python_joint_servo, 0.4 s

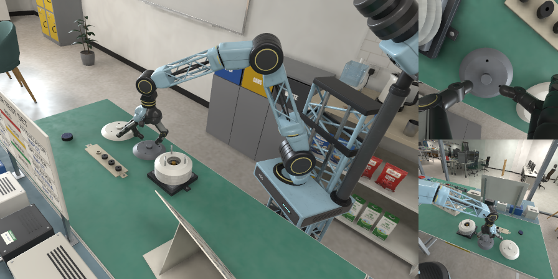R joints 21 24 -10 95 5 61 3, 649 -315 58, 1 0 -100, 82 -57 1, 52, tips 0 -43 169, 30 125 157, 0 32 160, -30 125 157. Torso joints 292. Base. Camera 904 726 826, -39 -72 -57, -91 40 12
arm.servo_j([0.359, 0.423, -0.174, 1.658, 0.082, 1.061, 0.048])
arm.gripper.move(0.052)
arm.move_thumb(0.000, -0.043, 0.169)
arm.move_index(0.030, 0.125, 0.157)
arm.move_middle(0.000, 0.032, 0.160)
arm.move_ring(-0.030, 0.125, 0.157)
torso.move(0.292)
base.move(0.000, 0.000, 0.000)

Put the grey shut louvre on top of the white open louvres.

arm.gripper.move(0.044)
arm.move_thumb(0.000, -0.035, 0.158)
arm.move_middle(0.000, 0.031, 0.160)
